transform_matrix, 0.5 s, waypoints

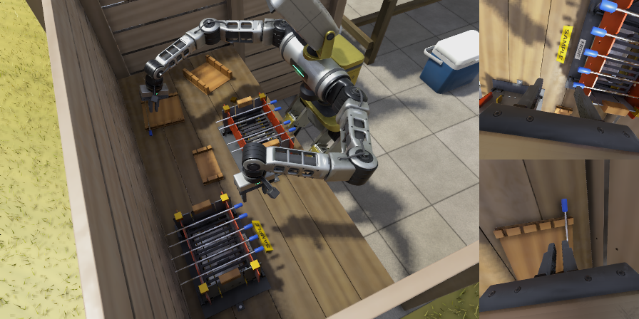R 642 -292 87, 27 -5 -96, 96 -5 28, 13. L 475 337 207, 0 0 -100, 100 -5 0, 60. Base. Camera 688 748 1096, -22 -51 -83, -90 44 -4
right matrix: 0.059 0.960 0.273 0.642 0.998 -0.049 -0.045 -0.292 -0.030 0.275 -0.961 0.087; gripper: 0.013
left matrix: 0.050 0.999 0.003 0.475 0.999 -0.050 0.004 0.337 0.004 0.003 -1.000 0.207; gripper: 0.060
base: 0.000 0.000 0.000

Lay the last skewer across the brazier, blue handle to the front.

right matrix: 0.171 0.937 0.303 0.669 0.985 -0.163 -0.050 -0.318 0.003 0.307 -0.952 0.050
left matrix: 0.050 0.999 0.002 0.475 0.999 -0.050 0.003 0.337 0.003 0.002 -1.000 0.207
